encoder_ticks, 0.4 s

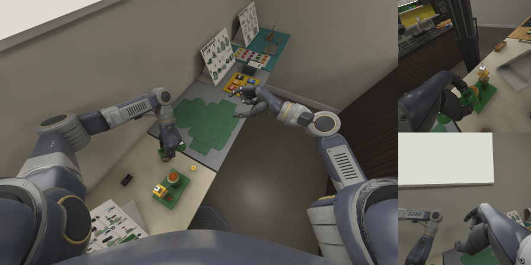R joints 88 47 -87 116 107 -42 -10, 438 -117 486, 11 84 -52, 83 21 52, 33, tips 15 13 124, 15 80 125, 6 43 74, -10 41 66, -21 39 59. L joints 30 67 -95 73 101 -101 -92, 372 148 260, -16 29 -94, 82 58 4, 30, tips 15 -21 124, 24 -66 126, 7 -67 125, -11 -43 56, -22 -42 51. Torso joints 821. Base. Head 0 58. Camera 103 -1 848, 53 0 -85, 0 -100 0
3053,2581,1058,3365,3267,1567,1939,33,15,13,124,15,80,125,6,43,74,-10,41,66,-21,39,59,2391,2810,969,2876,3200,893,999,30,15,-21,124,24,-66,126,7,-67,125,-11,-43,56,-22,-42,51,821,0,0,2048,2048,2707

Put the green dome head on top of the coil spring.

2981,2483,1044,3266,3338,1443,1653,33,15,13,124,15,80,125,6,44,74,-10,41,65,-21,39,59,2590,2758,918,3112,3209,962,1234,15,18,-51,114,21,-50,120,5,-53,118,-10,-43,55,-21,-41,51,822,0,0,2048,2048,2706
